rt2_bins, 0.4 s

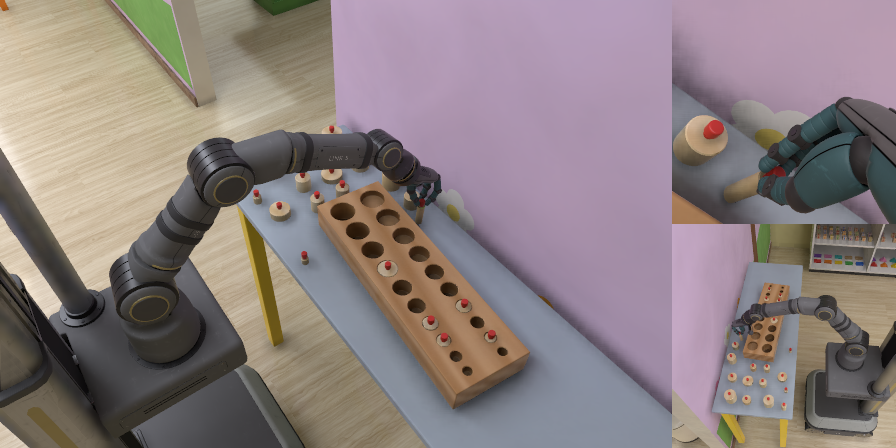R 641 -59 68, 0 0 -100, 98 -18 0, 4, tips 13 30 104, 21 44 106, 5 50 106. Base. Camera 38 -693 939, 35 58 -74, 83 -55 -4

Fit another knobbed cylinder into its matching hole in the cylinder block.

0 116 90 165 128 128 112 255 128 128 128 128 128 128 128 128 128 128 128 128
